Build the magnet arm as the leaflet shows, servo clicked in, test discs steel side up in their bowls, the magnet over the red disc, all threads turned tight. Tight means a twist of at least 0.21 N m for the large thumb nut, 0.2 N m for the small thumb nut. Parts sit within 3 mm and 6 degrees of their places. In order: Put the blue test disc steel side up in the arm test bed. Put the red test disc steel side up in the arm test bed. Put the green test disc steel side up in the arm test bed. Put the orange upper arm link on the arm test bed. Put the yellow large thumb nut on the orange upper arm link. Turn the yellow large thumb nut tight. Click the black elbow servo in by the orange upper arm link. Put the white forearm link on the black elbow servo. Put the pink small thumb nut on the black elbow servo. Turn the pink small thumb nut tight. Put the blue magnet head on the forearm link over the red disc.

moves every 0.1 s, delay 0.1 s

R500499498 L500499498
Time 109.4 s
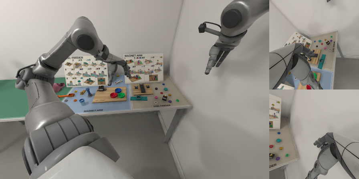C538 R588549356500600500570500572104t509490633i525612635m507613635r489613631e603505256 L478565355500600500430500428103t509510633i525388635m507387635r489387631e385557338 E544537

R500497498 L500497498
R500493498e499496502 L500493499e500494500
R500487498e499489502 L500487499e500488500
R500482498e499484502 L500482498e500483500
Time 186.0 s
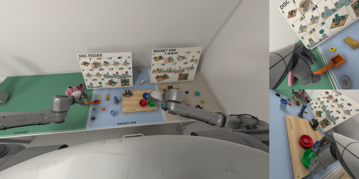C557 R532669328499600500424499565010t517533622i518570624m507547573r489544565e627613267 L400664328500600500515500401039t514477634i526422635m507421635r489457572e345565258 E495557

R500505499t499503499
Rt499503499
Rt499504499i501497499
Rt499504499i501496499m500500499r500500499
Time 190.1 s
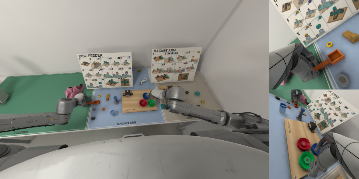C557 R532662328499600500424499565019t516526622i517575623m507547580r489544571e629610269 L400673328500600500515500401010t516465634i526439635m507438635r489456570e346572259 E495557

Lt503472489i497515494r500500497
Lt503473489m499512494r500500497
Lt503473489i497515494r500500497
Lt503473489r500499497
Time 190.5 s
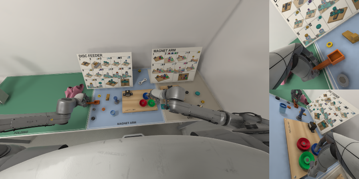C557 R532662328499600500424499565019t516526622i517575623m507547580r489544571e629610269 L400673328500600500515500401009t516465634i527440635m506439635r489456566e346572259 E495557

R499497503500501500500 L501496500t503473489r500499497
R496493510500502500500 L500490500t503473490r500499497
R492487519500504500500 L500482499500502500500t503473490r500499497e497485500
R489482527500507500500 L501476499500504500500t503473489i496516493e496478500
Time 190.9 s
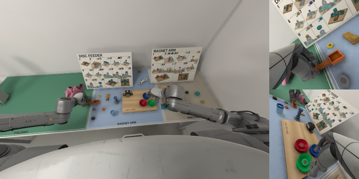C557 R531660331499600500425499566019t516526622i517575623m507547580r489544571e628610271 L400670329500600500515500401009t516464634i526440636m506439635r489455562e346571259 E495557

R486478533500508500500 L503468501500507500500t503473489r500499498
R484474538500509500500 L506460502500511500500t503473489r500499499
R483472541500509500500 L515459507500514500500t503473489
R483473541501509500500 L528465513500515500500t503473489
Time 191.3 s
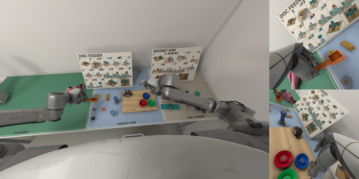C557 R524650347499600500434500575019t516526622i517575623m507547580r489544571e620612284 L402655329500600500501500400009t516465634i526440635m506439635r489454560e344559257 E495557

R484477538501509500500e475496536 L539476519500516499500t503473489e507494528
R487482533501508500500 L545487523500516499500t502473489
R491491523501506500500 L547494524500515500500t502473489
R495502512501504500500 L548497523500515500500t502473489
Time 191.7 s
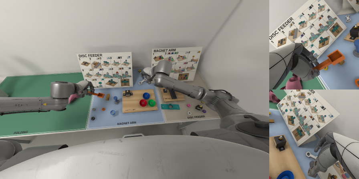C557 R518641363499600500444500583019t516526622i517575623m507547580r489544571e609610299 L419647338500600500477500403009t516464634i526440635m506439635r489454560e347556267 E495557

R498507504 L549498520500516500500t502473489e521510543
L550498517500516500500t502473490e524505544
L552498512501515500500t502473490e525506541
L553499507501515500500t502473490i496517493e527506539
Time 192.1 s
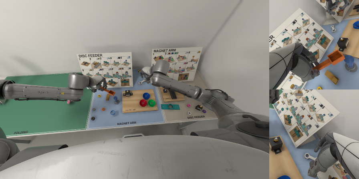C557 R516644365500600500446499584019t516526622i517575623m507547580r489544571e606612301 L441647347500600500455500411009t516465634i526440635m506439635r489454560e355560286 E495557

L553499501500515500500t502473490
L553499496500516499500t502473490
L552498492500516499500t502473489i496516493m500511495
L551499490500515500500t502472489
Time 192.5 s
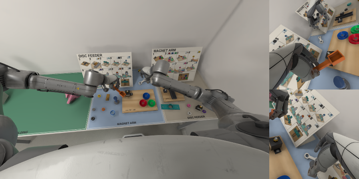C557 R516643365499600501446499584019t516526622i517575623m507547580r489544571e606612301 L464647347500600500435500424009t516465634i526440635m506439635r489454560e367562301 E495557

L546500491500513500500t502472489e531503527
L539502492500511499500t502473490e528503522
L528504494501509499500t502473490e520503515
L515508496501507499500t502473490e513506508
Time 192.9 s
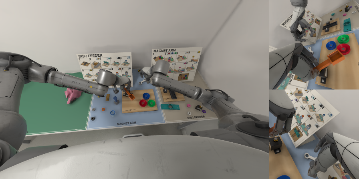C557 R516644365499600501446499584019t516526622i517575623m507547580r489544571e606612300 L483648344500600500422500438009t516465634i525440635m507439635r489454560e380564313 E495557

L506507498500504500500t502473489e507504504
L502503498t502473489
Lt502473490
L499499499500500499500t502473490
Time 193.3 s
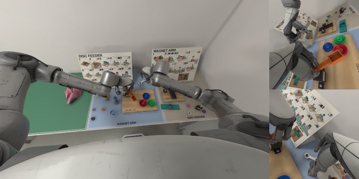C557 R516644365499600501446499584019t516526622i517575623m507547580r489544571e606612300 L486651343500600500418500442009t516465634i525440636m507439635r489454560e384566315 E495557

Lt502473490
Lt502473490
Lt502473490
Lt502473489
Lt502473489
R499499499 Lt502473489m500510495
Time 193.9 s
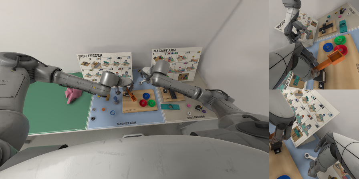C557 R516644365499600501446499584019t516526622i517575623m507547580r489544571e606612300 L486650343500600500418500442009t516465634i525440635m507439635r489454560e384566315 E495557

Lt502473489i497517492
Lt501473489
Lt501473489
Ri500500501 Lt502473489
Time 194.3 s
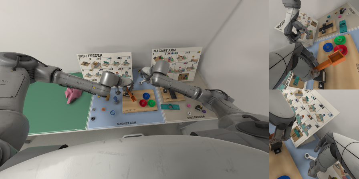C557 R516644365499600501446499584019t516526622i517575623m507547580r489544571e606612301 L486650343500600500418500442009t516465634i527441635m508439635r489454560e384566315 E495557

Rt499497503i500504505m499500505 Lt502472489
Rt497488509i501516511m498505523 Lt502472489
Rt495474511i504528511m498529546 Lt502472489
Rt494470508i507527507m500556548 Lt502472489
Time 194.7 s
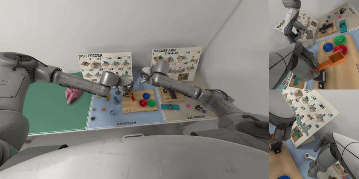C557 R516644365499600501446499584026t515522626i517582629m506547588r489544571e606612301 L486650343500600500418500442009t516465634i527441635m508439635r489454560e384566315 E495557

Rt496476501i504516501m501554530 Lt502472489
R500499499500501500500t498488499i504507500m501539509 Lt502472489
Rt499495499i503504499m501517500 Lt502472490
Lt503472490
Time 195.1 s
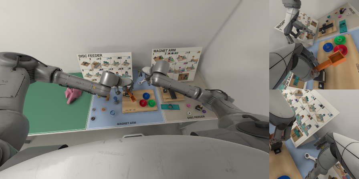C557 R516644365499600501447499585099t509492633i523610636m506605636r489544571e606612301 L486650343500600500418500442009t516465634i527441635m508439635r489454560e384566315 E495557

Rt500503501i501500500m500498500 L501500499t503472490
Rt501507501i500497500m500492500 L503504497500498500500t503472489
Rt502510501i500494500m500489500 L506508495500495501500t503472489
Rt502511500i500492499m500489500 L506510495500495501500t503472489
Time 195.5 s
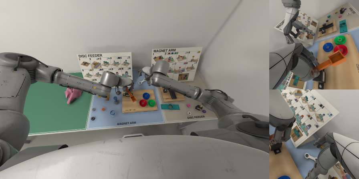C557 R516644365499600501447499585099t509493634i526608636m507608635r489544571e606612301 L486651343500600500419500441009t516465634i527441635m508439635r489454560e384568315 E495557

Rt501509499m500489500 L505510496500495500500t503472489
Rt501508500i500495499m500489500 L502510497t503472489
Rt501509500i500493500m500489500 L500508498t503472489
Rt502510500i500490500m500489500 L500506498500500500500t503472489
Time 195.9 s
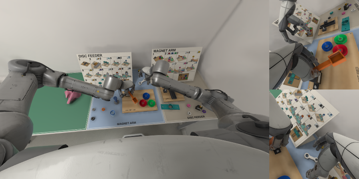C557 R516644365499600501447499585075t511506634i525600635m506594635r489544571e606612300 L488656342500600499423499436009t516465634i527441635m508439635r489454560e386574314 E495557

Rt502510500i500489500m500489500 L500504499t504472489
Rt502509500i500489500m500495500 Lt504472489
R500499499t500503500i500489500m500496500 Lt504472490
Rt500502500i500495500 Lt504472489m498509496
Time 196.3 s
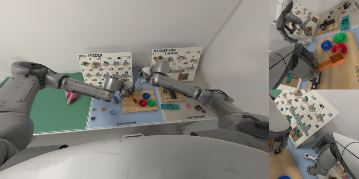C557 R516644365499600501447499585050t513517634i525587635m506581635r489544571e606612301 L488658341500600499423499436009t516465634i527441635m508439635r489454560e387576314 E495557

Rt500503500i500496500 Lt504472489i495517492
Ri500499500m500498500 Lt504472489
Rt500501500m501500500 L500501499t504472489
Rt500501500i500499500 L500503500500499500500t504472489
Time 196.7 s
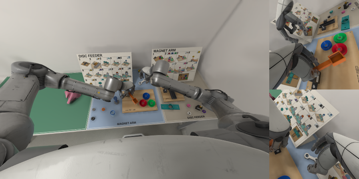C557 R516644365499600501447499585043t514521634i525580635m506579635r489544571e606612301 L488658342500600499423499436009t516465634i527441635m507439635r489454560e387576314 E495557

Rm500501500 L500504500500498500500
L500505500500498500500
L499505500500498500500
L499504500
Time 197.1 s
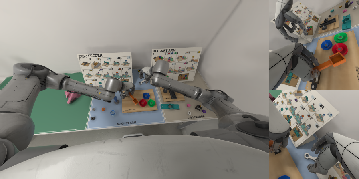C557 R516644365499600501447499585042t514521634i525579635m507580635r489544571e606612301 L488659342499600499425499434009t516466634i527441635m506440634r489454560e387578314 E495557

hold
hold
hold
R498499508500503500500 Lt503478493i496513495m500507497
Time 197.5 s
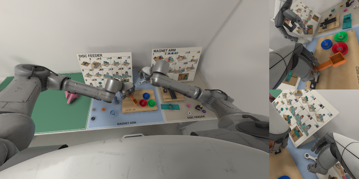C557 R516644365499600501447499585042t514522634i525579635m507580635r489544571e606612301 L488660342499600499426499433009t516466634i527442635m506439635r489454560e387579314 E495557

R495500519500508500500 L500500500t501492498i498504498m500502499
R493504530500512499500 L500495500t500501500i500499500m500499500
R494509537500515499500 L500489500
R494512542500516500500 L499481500m500499500e499483505
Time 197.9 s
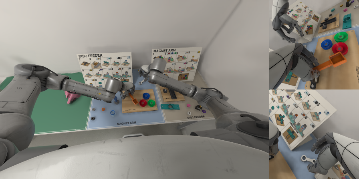C557 R514645373500600500456500590042t514522634i525579635m507580635r489544571e599613305 L488659342499600499426499433011t516467634i527440635m507438635r489454560e387578314 E495557

R496514544500515500500 L496476500t500500499i500499500e495478504
R496516547501509499500 L484476502t500502500i500497500m500497500e486474498
R496518549 L471478506t499505500i500491500m500493500r500501503
R496519549 L459485509t499507500i499487500m500490500r500502506
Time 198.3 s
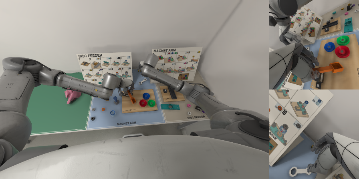C557 R512651393500600498475502597042t514522634i525579635m507580635r489544571e586613312 L485650342499600500426499433014t515468634i527439635m507437635r489454560e383569314 E495557

R496518547 L451492511t499509500i499486500m500488500r500503507
R497516541 L448496512t499508500i499489500m500490500r500502507
R498514533 L448495513t499504500m500493500r500501505e475475478
R499512522 L449493512t500501500e480471481
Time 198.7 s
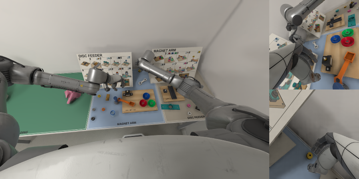C558 R511659413501600498475502597042t514522634i525579635m507580635r489544571e574609320 L465646347500600500426499433037t514477634i526423635m507424635r489457568e370559304 E495557

R501511512 L449491512500500500500e483468481
R502507506 L450490512r500500501
Rm500508501 L453490514
Rm500509501 L459493514
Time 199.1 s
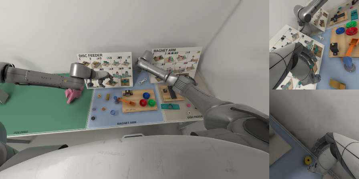C557 R510663421500600501475499597038t514522634i525579635m507573635r489544571e568608324 L442642354500600500425500433041t514479634i526421635m507420635r489457571e361546296 E495557

Rm500510501 L467498510
Rm500512501 L480505506500500501500
Rm499513501 L491510503
Rm499514501 L498508501
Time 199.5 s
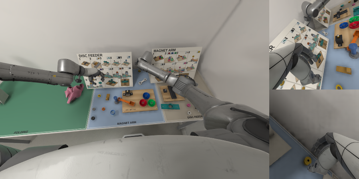C557 R510663421500600503475497597038t514522634i525579635m507573635r489544571e568608323 L427641358500600500425500433041t514479634i526421635m507420635r489457571e359538293 E495557

Rm499515501
Rm500517500 L501500500
Rm500518500
Rm500518500
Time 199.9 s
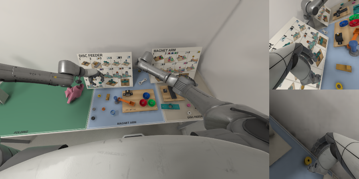C557 R510663421500600503475497597039t514522634i525579635m507574635r489544571e569609323 L427643359500600500425500433041t514479634i526421635m507420635r489457571e359540293 E495557

Rm499518501
Rm499519500 L501501502
Rm499519500 L502501503
Rm499519500
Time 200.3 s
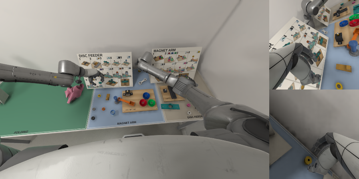C557 R510664420500600503475497597040t514522634i525579635m507577635r489544571e569609323 L427643359500600500425500433041t514479634i526421635m507420635r489457571e359540293 E495557

Rm499520500
hold
hold
R503500501t500497500i500503500m499523499 L509500501500498500500t501496500i500503500m500503500
R504499496t499494500i500507500m499527498e504494503 L519500501500497500500t501495500i500504500m500505500
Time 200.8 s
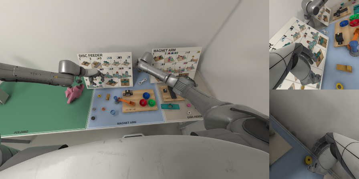C557 R510664420500600503475497597041t514522634i525579635m507578635r489544571e569609323 L427643359500600500425500433041t514479634i526421635m507420635r489457571e360540294 E495557

R505498493t499491500i500510500m499528497 L528500500500495500500t501495500i500504500
R506497491t498489500i500511500m499527496 L536499499501494501500t500498500i499500500m500501500
R506495491t498489500i500511500m499524495 L543498495502493501500t501489498i499504500m500504499r500499498
R505496492t498489500i500511500m499519495 L548498491502491501500t500499500i500502500m500502500r500499500e515528518
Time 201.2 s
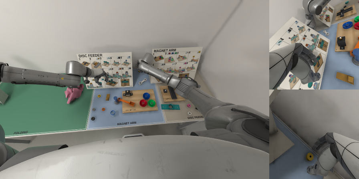C557 R512665415500600501475499597067t512513634i525589636m507603634r489544571e573610320 L438644358499600500430499428032t515474634i526425635m507425635r489457571e361548294 E495557

R503498495t498489500i500511500m499513497 L548499485501491501500t500493498i500503499m500504499r500500499
Rm499507500 L546499479501491501500t499504501i501500500m500499501r500500501
Rm499502501 L541500472501491500500
R501499499m500497502 L538500467501491500500i500499501r500500501e520526515
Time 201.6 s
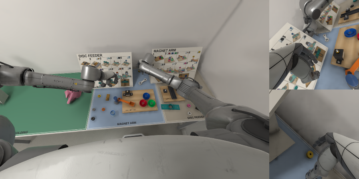C557 R512664413500600500475500597095t510500634i525603636m506620631r489544571e574610319 L458644353497600501441499419024t516468633i525427635m507428635r489456570e367560302 E495557

Rm500494502 L536501463501492501500
Rm500490503 L533505462501492502500
Rm501488503 L529513466500492502500
Rm501490502 L525522471500492501500
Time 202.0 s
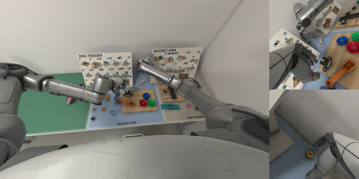C557 R513664413500600500475500597094t510499634i525603636m506614633r489544571e574610319 L474645337496600502452500412029t515472634i526426635m507426636r489456571e377573307 E495557

L515527482500493501500e522533502
L506528492500494501500e513523499
L501523497501496501500
L500516498501498501500
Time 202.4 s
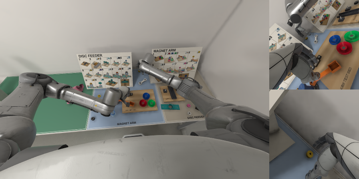C557 R512664413500600500475500597089t510499634i525603636m507604635r489544571e574610319 L480656330495600502463500407029t515472634i525426635m507426636r489456571e386588309 E495557

L499508499500499500500
L500502499
hold
hold
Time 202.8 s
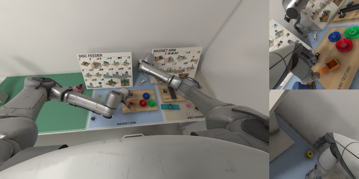C557 R512664413500600500475500597089t510498634i525603636m507604635r489544571e574610319 L480660329495600502465500406029t515472634i525426635m507426636r489456571e387591307 E495557

hold
hold
L500499498
L499498497
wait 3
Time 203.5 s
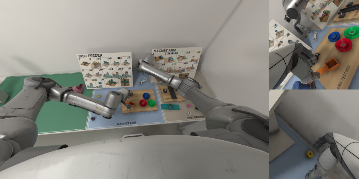C557 R512664413500600500475500597089t510498634i525603636m507604635r489544571e574610319 L480660329495600502465500406029t515472634i525426635m507426636r489456571e387591307 E495557

L500508499
L500516499500499501500
L500517499
L501514499e503505499
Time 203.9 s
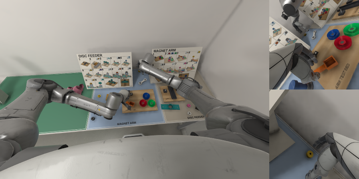C557 R512664413500600500475500597089t510498634i525603636m507604635r489544571e574610319 L480665329494600502465499406029t515472634i525426635m507426636r489456571e388594306 E495557

L500511499
L500507499
L500504499
hold
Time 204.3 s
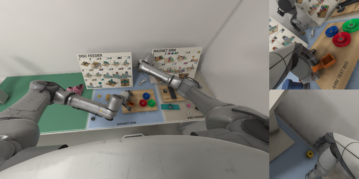C557 R512664413500600500475500597089t510498634i525603636m507604635r489544571e574610319 L480669329494600502466500406029t515472634i525426635m507426636r489456571e388596305 E495557

hold
Lt500497500i500502500m500502500
Lt501494500i500505500m500505500
Li500505500m500505500
Lt501495500i500505500m500505500
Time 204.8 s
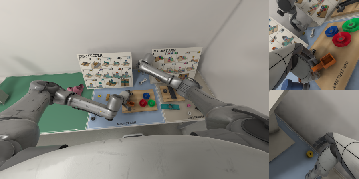C557 R512664413500600500475500597089t510498634i525603636m507604635r489544571e574610319 L480669329494600502465500406024t515469634i525428636m507429636r489456571e388596305 E495557

Lt501496500i500505500m500505500
Lt501496500i500505500m500505500
Lt501496500i500506500m500506500
Lt500501500i500506500m500501500
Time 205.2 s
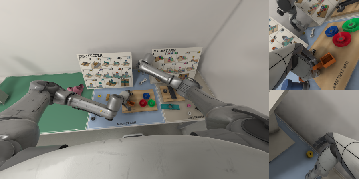C557 R512664413500600500475500597089t510498634i525603636m507604635r489544571e574610319 L480669329494600502465500406013t516464634i526435636m507435636r489456571e388596305 E495557

Lt501490497i499505498m500505498r500500499
Lt502478492i498508496m499509495r500500497
Lt504469487i498511494m499512493
Lt503472488i498512495r500500497
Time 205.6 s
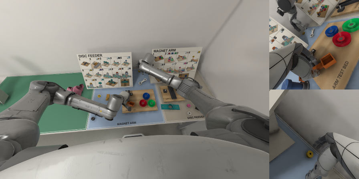C557 R512664413500600500475500597089t510498634i525603636m507604635r489544571e574610319 L480669329494600502465500406010t516464634i526437635m507437635r489456570e388596305 E495557

Lt503472489i498514495m499513494r500500497
Lt503473489i497514495r500500497
Lt503473489r500500497
L501498499t503473489r500499497
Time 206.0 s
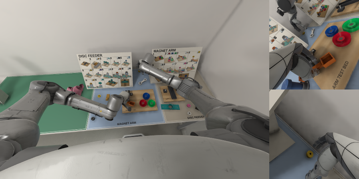C557 R512664413500600500475500597089t510498634i525603636m507604635r489544571e574610319 L480669329494600502465500406009t517462634i526437635m506436635r489456566e388596305 E495557

L501494498t503473489r500499497
L502488498t503473489r500499497
L505482498t502473489
L506479497500501500500t502473489r500499498
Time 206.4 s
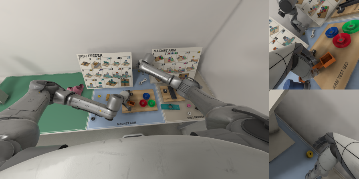C557 R512664413500600500475500597089t510498634i525603636m507604635r489544571e574610319 L481667329494600502465500406009t517462634i525436635m506437635r489455562e388595306 E495557

L507476496500505500500t502473489e500484510
L506474497500509499500t502473489r500498499e497477511
L505476498499513499500t502473489
L505478500499516499500t502473489
